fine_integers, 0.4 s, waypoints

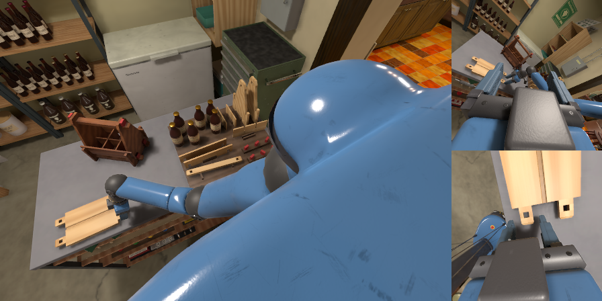R 548 105 55, 11 32 -94, 94 -34 0, 51. L 313 343 444, 86 -50 -13, -36 -76 53, 94. Base. Camera 78 -50 878, 37 -39 -84, -72 -69 0
54772,10520,5534,-23813,-16692,-4198,5119,31287,34299,44361,19524,390,14619,9400,0,0,0

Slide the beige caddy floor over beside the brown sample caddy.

55143,11567,2119,-23816,-16691,-4196,5119,31295,34336,44350,19524,392,14617,9400,9,-3,1
